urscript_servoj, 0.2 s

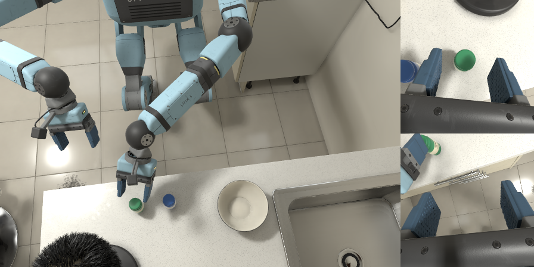R joints 110 43 -95 96 -100 71 -115, 707 -240 189, 58 10 -81, -10 -98 -20, 80. L joints 103 -5 -108 49 79 -46 46, 847 -111 112, 71 -24 -66, -33 -94 0, 62. Torso joints 162. Camera 1045 25 965, -38 8 -92, 14 99 3
servoj([1.9196, 0.7589, -1.6633, 1.6713, -1.7444, 1.2327, -2.0071]) # right
rq_move(37) # right
servoj([1.7973, -0.0904, -1.8827, 0.8473, 1.3829, -0.8014, 0.8062]) # left
rq_move(88) # left
set_torso([0.162])

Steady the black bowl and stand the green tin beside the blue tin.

servoj([1.9186, 0.7587, -1.6638, 1.6710, -1.7451, 1.2320, -2.0070]) # right
servoj([1.8605, -0.0275, -1.8666, 0.9719, 1.3803, -0.8523, 0.8511]) # left
rq_move(60) # left
